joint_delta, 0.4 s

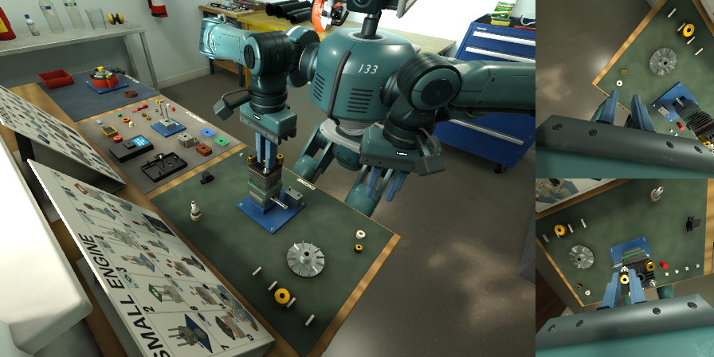R joints 108 6 -88 75 -73 98 -103, 463 29 193, 0 0 -100, -11 -99 0, 15. L joints 137 55 -120 114 -63 90 80, 386 247 188, -1 0 -100, 47 -88 -1, 25. Torso joints 263. Base. Camera 791 318 528, -56 -49 -67, -67 74 2

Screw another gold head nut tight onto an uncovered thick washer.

R493502496507495493503494
